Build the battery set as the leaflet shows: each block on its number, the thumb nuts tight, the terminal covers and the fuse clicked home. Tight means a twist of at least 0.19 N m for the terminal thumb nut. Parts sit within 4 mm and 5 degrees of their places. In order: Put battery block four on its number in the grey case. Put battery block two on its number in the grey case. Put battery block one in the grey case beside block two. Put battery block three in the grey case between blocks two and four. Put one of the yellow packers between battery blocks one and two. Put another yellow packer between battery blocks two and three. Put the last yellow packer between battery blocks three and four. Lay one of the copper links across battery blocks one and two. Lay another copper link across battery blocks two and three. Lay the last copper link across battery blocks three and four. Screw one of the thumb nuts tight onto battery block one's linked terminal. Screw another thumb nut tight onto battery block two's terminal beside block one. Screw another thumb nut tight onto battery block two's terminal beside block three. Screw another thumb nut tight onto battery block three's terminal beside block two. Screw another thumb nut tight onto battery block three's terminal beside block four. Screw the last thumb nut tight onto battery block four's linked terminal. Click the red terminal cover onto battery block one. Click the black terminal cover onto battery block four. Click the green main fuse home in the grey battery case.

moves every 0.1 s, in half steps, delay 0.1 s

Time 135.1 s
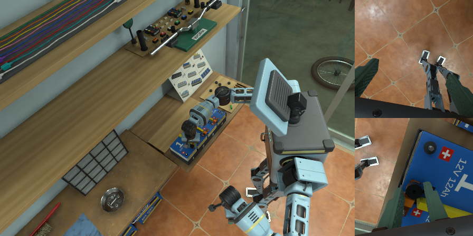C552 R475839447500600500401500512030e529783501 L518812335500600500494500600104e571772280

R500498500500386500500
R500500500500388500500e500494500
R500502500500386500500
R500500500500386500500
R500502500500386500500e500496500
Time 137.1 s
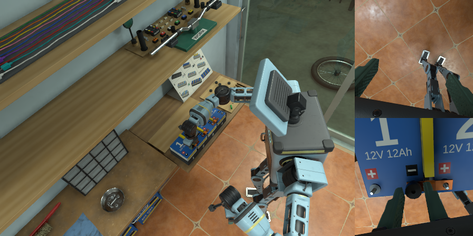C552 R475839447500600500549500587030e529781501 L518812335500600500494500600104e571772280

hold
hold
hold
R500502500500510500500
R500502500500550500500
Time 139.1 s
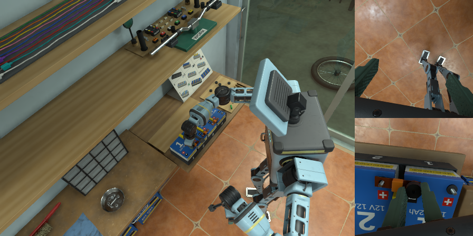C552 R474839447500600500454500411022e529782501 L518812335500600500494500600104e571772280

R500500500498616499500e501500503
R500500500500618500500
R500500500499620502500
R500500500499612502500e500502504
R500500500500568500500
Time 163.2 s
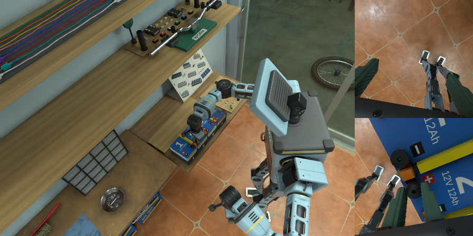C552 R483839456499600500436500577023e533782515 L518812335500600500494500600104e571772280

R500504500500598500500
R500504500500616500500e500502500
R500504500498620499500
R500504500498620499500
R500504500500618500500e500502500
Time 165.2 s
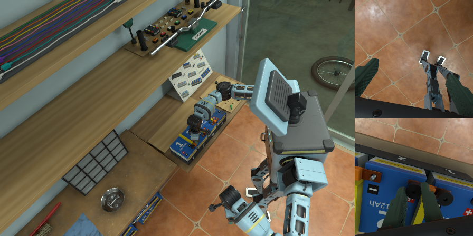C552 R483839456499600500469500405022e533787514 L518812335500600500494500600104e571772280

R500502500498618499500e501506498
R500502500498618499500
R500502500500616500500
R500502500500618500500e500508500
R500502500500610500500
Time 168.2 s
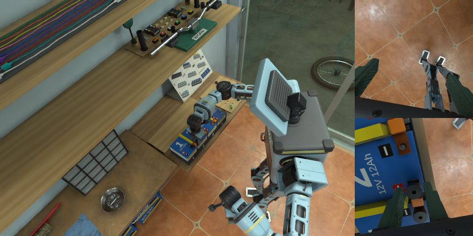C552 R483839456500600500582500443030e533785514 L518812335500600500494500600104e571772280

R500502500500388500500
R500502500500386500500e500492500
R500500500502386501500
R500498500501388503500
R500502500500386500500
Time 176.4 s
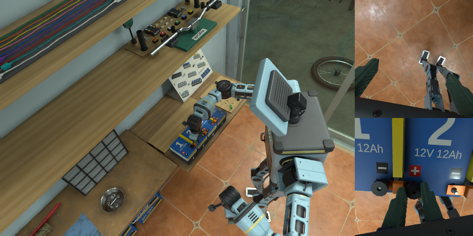C552 R483839456500600500549501587022e533783515 L518812335500600500494500600104e571772280

R502496501500608500500
R502496501498608499500e500500500
R500496500498608499500
R500496500498608499500
R500496500500608500500
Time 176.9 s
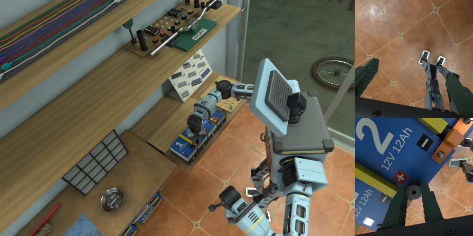C552 R483839457499600500600501503022e533784515 L518812335500600500494500600104e571772280

R500496500500608500500e500498500
R500496500498608499500
R500496500498610499500
R500496500498608499500
R500496500498608499500e500500500
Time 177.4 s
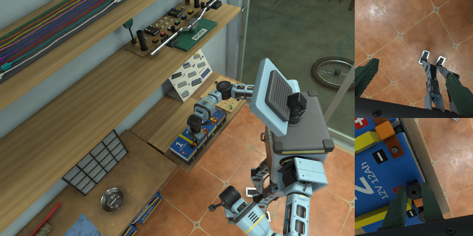C552 R483839456499600500554500416022e534786515 L518812335500600500494500600104e571772280

R500496500498610499500
R500496500498608499500
R499496502498608499500
R499496502498608499500e500500500
R499496502498610499500
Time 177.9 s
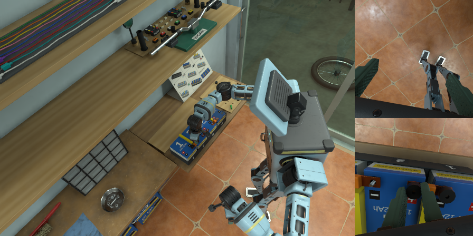C552 R483839456500600500458500409022e534787514 L518812335500600500494500600104e571772280

R499496502500608500500
R499496502500608500500
R499496502500602500500e499502502
R499496502500564500500
hold
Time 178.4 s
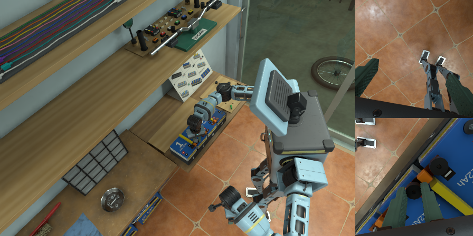C552 R483839456500600500401500487022e534789514 L518812335500600500494500600104e571772280

R501496503500504500500
hold
hold
R499496502500498500510
R499496502500498500508
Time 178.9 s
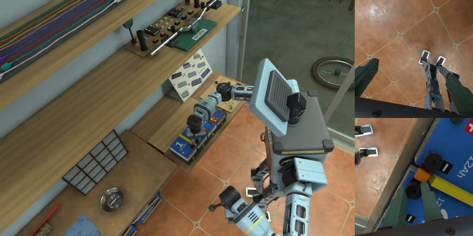C552 R483839456500600500400500498022e534789514 L518812335500600500494500600104e571772280

hold
hold
R503502499500492500500
R503500499500452500500
R500500500500410500500
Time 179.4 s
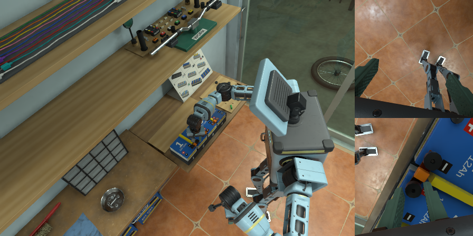C552 R483839457500600500400500495030e534789514 L518813335500600500494500600104e571772280

R500500500500392500500e500490500
R500500500501388503500
R499498502501386503500
R500500500500386500500
R500498500500388500500e500490500
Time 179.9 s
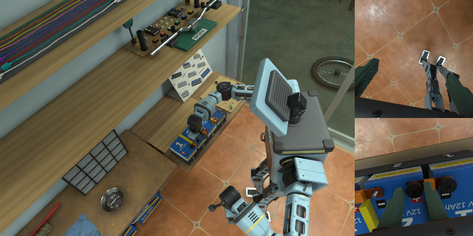C552 R483839456499600500448499415030e534787514 L518812335500600500494500600104e571772280

R500498500500386500500
R500498500502386501500
R500502500502386501500e497494501
R500500500500388500500
R500500500500386500500
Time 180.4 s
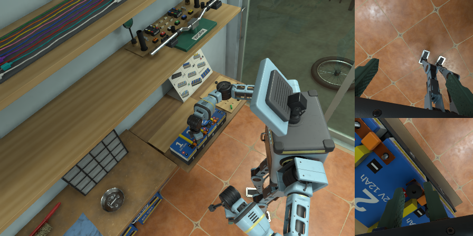C552 R483839456499600500550500413030e533785514 L518813335500600500494500600104e571772280

R500498500500386500500e500490500
R500500500500388500500
R500498500500388500500
R500500500499386502500
R500500500501386503500e499492502
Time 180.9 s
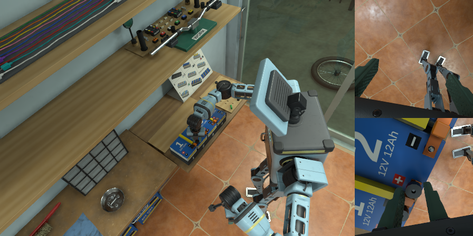C552 R483839456500600500600500501030e533784515 L518812335500600500494500600104e571772280

R500500500502388501500
R500500500500388500500
R500500500500386500500
R499500502500386500500e500492500
R500498500499394502500
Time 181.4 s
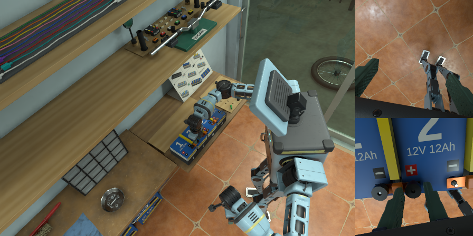C552 R483839457500600500547500588030e533784515 L518812335500600500494500600104e571772280

R500498500499436502500
R500502500500476500470
hold
hold
hold
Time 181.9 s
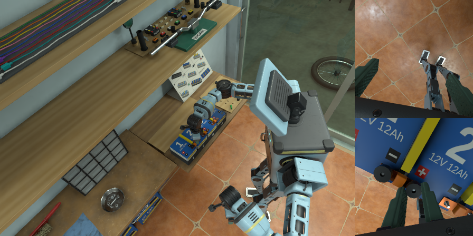C552 R483839456500600499497501600023e533783515 L518812335500600500494500600104e571772280

hold
hold
R499500502500546500500
R499500502500590500500
R499500502501608498500e500498500
R499500502501608498500
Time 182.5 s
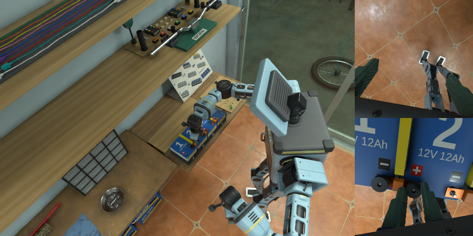C552 R483839456499600499539501592022e533783515 L518812335500600500494500600104e571772280

R499500502500608500500
R499500502500610500500
R499500502500608500500e500500500
R499500502500608500500
R501498503498608499500
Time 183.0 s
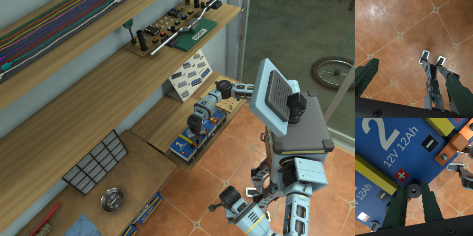C552 R483839456499600500599501514022e533784515 L518812335500600500494500600104e571772280

R501498503498608499500
R501498503500610500500e501500498
R501498503501610498500
R501498503499608497500
R502498501500608500500e500502500
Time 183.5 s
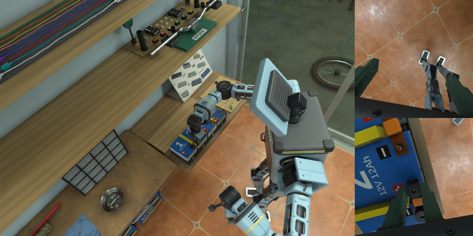C552 R483839456499600500563500423022e534785515 L518812335500600500494500600104e572772280

R502498501498608499500
R502498501498608499500
R502498501498608499500e500504500
R502498501498608499500
R502498501498608499500
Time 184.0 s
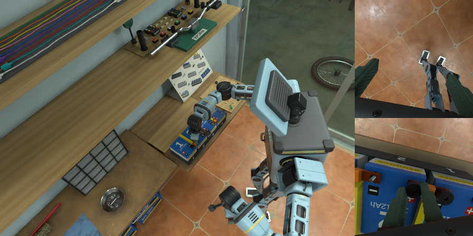C552 R483839456499600500467500406022e534786514 L518812335500600500494500600104e571772280

R500498500498608499500e500504500
R500498500498610499500
R500498500498602499500
R500498500498564499500
hold
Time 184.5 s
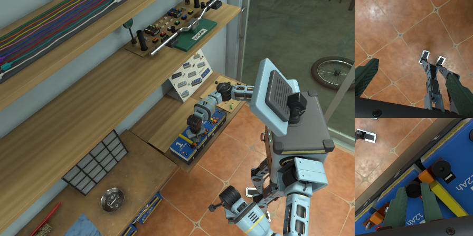C552 R483839457500600500404500472022e534788514 L518812335500600500494500600104e571772280

R500498500500506500500
hold
R500498500500504500510
R500498500500502500508
hold
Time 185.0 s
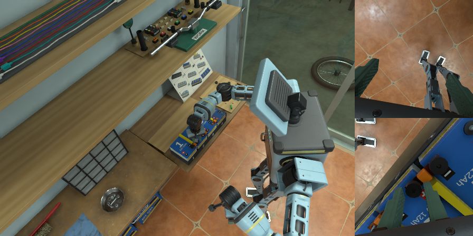C552 R483839457500600500403500476032e534789514 L518812335500600500494500600104e571772280

hold
R502496501
R504478506500498500500
R508458516500492500506
R524462548500476500500e518476551
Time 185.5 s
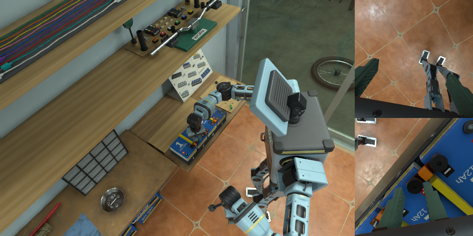C552 R483836457500600500403500475033e534788515 L518812335500600500494500600104e571772280

R539480580500460500500
R545494596500452500500
R547498597500450500500
R547500597500450500500
R546500594500450500500
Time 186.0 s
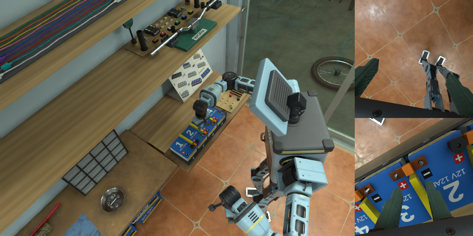C552 R494831480499600499421499439036e544785534 L518812335500600500494500600104e571772280

R547500597501450498500e570490572
R547500597501450498500
R545500596500450500500
R545502596500450500500
R545500596500450500500
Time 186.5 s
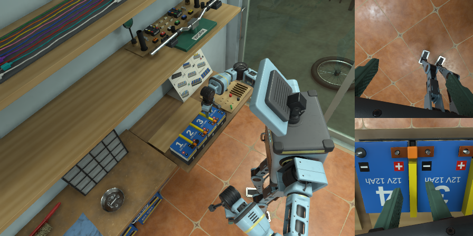C552 R507831507499600499457499410036e564784554 L518812335500600500494500600104e571772280

R546500594502450501500
R546500594502450501500
R547500597501450498500
R547500597501448498500
R545500596500450500500
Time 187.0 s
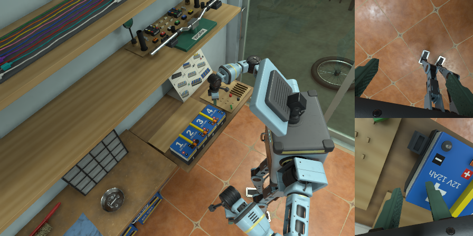C552 R520831533500600500504500400036e588782565 L518812335500600500494500600104e571772280

R545500596500450500500
R545502596500448500500
R545500596502448501500
R545500596502450501500
R545504596500450500500
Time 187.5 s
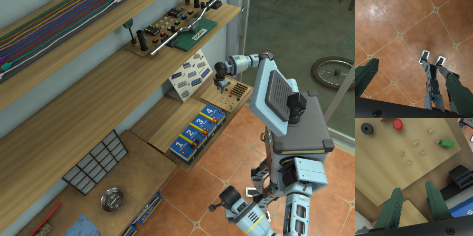C552 R533831560500600500550500413036e608778568 L518812335500600500494500600104e571772280

R545506596500450500500
R544514593502450501500
R545524592502450501500
R541536590502452501500e524504499
R538546587502456501500e512504498
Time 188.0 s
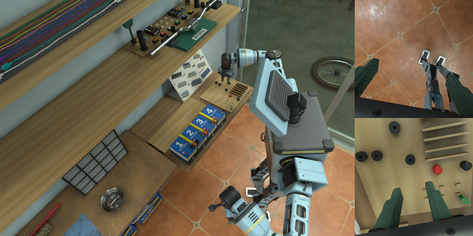C552 R546835585500600500583500445036e620775568 L518812335500600500494500600104e571772280

R538556582500458500500e504504500
R537564573500462500500
R525554555502470501500
R517540537502478501500
R510524519
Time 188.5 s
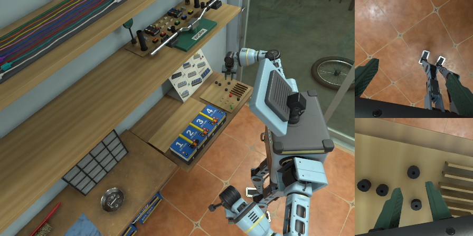C552 R555850605500600500597500476036e620777568 L518812335499600500494500600104e571772280

hold
hold
hold
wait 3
R498502499
hold
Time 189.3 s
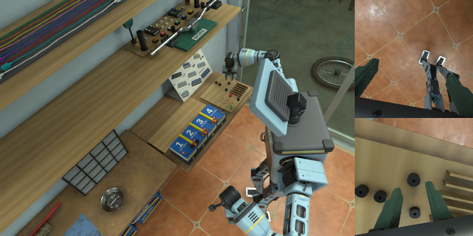C552 R556852606500600500598500478036e620777568 L518812335500600500494500600104e571772280

hold
hold
R501500498500474500500
R501502498500446500500
R500518500500436500500
R500536500499438502500
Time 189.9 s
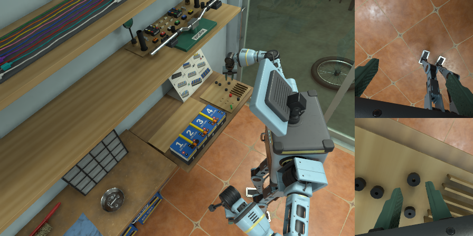C552 R556852606500600500600500492036e619777568 L518812335500600500494500600104e571772280

R500546500499458502500
R500544500
R500526500502496501500
R500508500502500501464
hold
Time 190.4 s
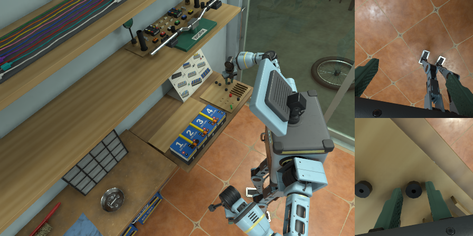C552 R556862606500600500596500529036e617779568 L518812335500600500494500600104e571772280

hold
hold
R499496502
R500476500
R500456500
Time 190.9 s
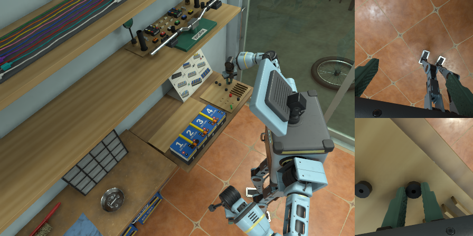C552 R556862606500600500596500529023e617779568 L518812335500600500494500600104e571772280

R500448500
R500452500
R500472500
hold
hold
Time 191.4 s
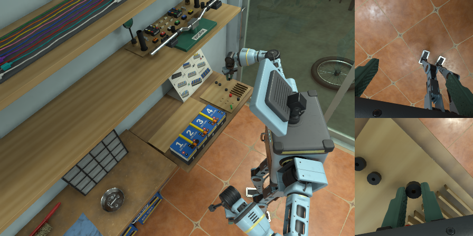C552 R556851606500600500596500529023e620777568 L518812335500600500494500600104e571772280

R493482484500492500500
R485460464500484500500
R476444443500476500500
R467438426498468499500
R463444416498464499500
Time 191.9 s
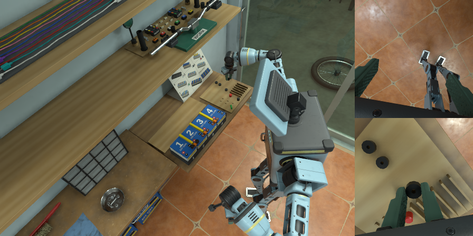C552 R554845601500600500593500536023e622776567 L518812335500600500494500600104e571772280

R461454411500462500500
R458466407500460500500
R456478402498458499500
R456488402498458499500
R456496400500456500500
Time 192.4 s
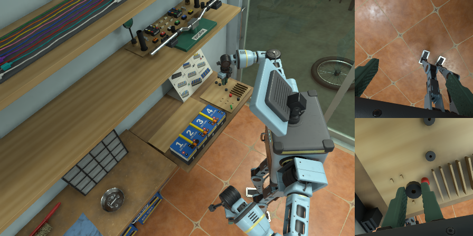C552 R541832574500600500572500570023e618776568 L518812335500600500494500600104e571772280

R456500400500458500500
R456500400500458500500
R456500402500458500500e437508496
R454500401500458500500
R456498402500458500500
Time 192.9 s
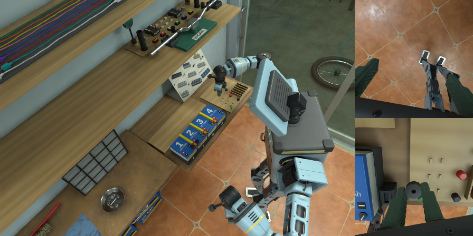C552 R529832546500600500538500593023e602779568 L518812335500600500494500600104e571772280

R458502401498456499500
R456500402497458501500
R456500402500458500500
R454500399500456500500e409506463
R454498399499458502500e413502458
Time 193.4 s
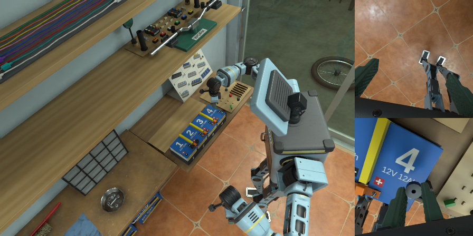C552 R516832519500600500498500600023e580783562 L518812335500600500494500600104e571772280

R454500399499458502500e414504450
R456498400500458500500e417504443
R456500402500458500500e420504437
R456502402499456502500e424502432
R456502402499458502500
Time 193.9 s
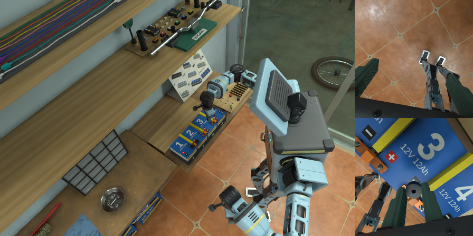C552 R504831492500600500458500591023e556784547 L518812335500600500494500600104e571772280

R457500405499460502500
R466512424500468500500
R477518450500478500500
R488514476499488502500
hold
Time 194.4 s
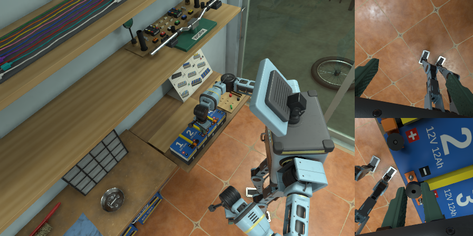C552 R494834470500600500431500572023e541785530 L518812335500600500494500600104e571772280

hold
R502500501
R500502500
R500510500
R500520500
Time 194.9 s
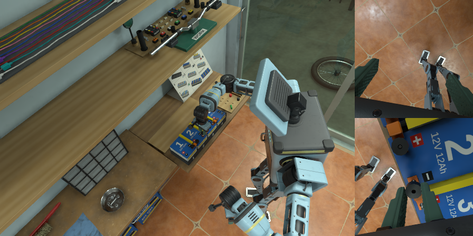C552 R493835469499600500430500571023e541785529 L518812335500600500494500600104e571772280

R500522500
R497518501
R498510499
R500504500
hold
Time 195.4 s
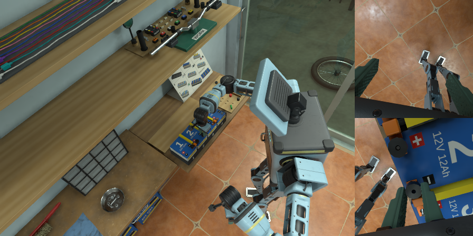C552 R493839469500600500430500571023e541788529 L518812335500600500494500600104e571772280

hold
R498504499500546500500
R498504499500592500500
R498504499500610500500e500504500
R498504499500612500500
R497504501500612500500
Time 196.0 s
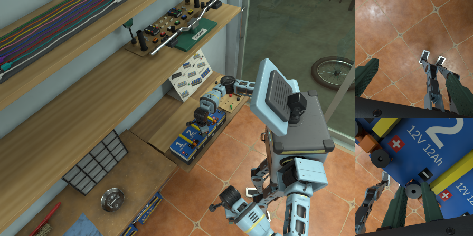C552 R493839469500600500466500594023e541788529 L518812335500600500494500600104e571772280

R497504501500612500500
R497504501500612500500
R499504502500612500500e503504499
R499504502498612499500
R499504502498612499500
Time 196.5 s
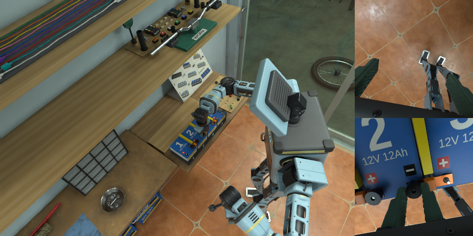C552 R493839469499600500572500569023e541790528 L518812335500600500494500600104e571772280

R499504502500612500500
R499504502501610498500
R499504502501612498500e500508500
R501504503501614498500
R501504503500612500500
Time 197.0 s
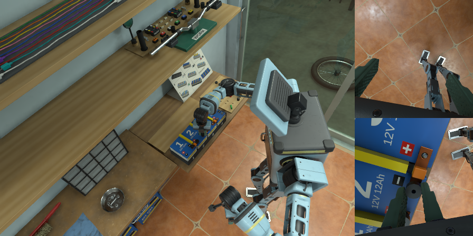C552 R493839468500600500598500482023e541793528 L518812335500600500494500600104e571772280

R501504503501612498500
R501504503499612497500
R502504501498612499500e503508499
R502502501498612499500
R502502501498610499500
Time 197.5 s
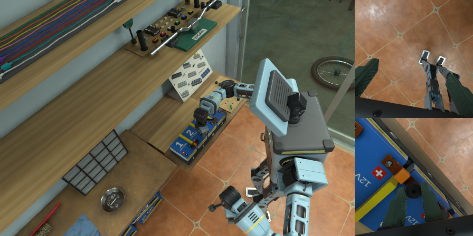C552 R493839469499600500524500403023e542796527 L518812335500600500494500600104e571772280

R502502501498612499500
R502502501498612499500
R502502501498610499500
R501502498498610499500e502512496
R501502498498612499500
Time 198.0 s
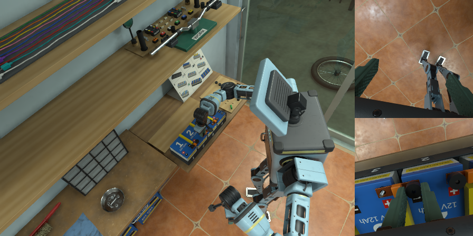C552 R493839469500600500428500430023e542800526 L518812335500600500494500600104e571772280

R501502498498610499500
R501502498500610500500
R501502498500602500500
R499502497498564499500
R499502497500524500500
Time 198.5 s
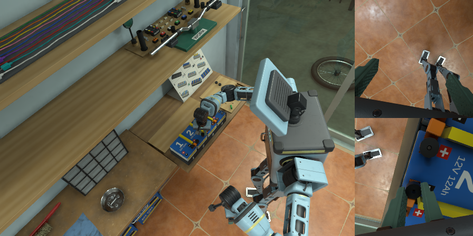C552 R493839469500600500403500525023e543804524 L518812335500600500494500600104e571772280

hold
hold
R499502497500498500510
R499502497500498500507
hold
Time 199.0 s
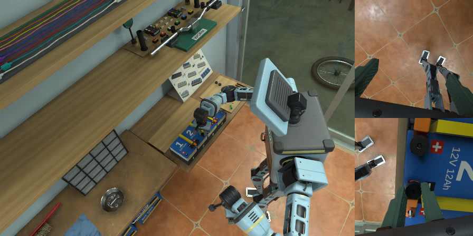C552 R493839469500600500406500535030e542805524 L518812335500600500494500600104e571772280

hold
R499498502500492500500e500492506
R500498500500452500500e498476514
R500498500500410500500e497462518
R499498502500390500500
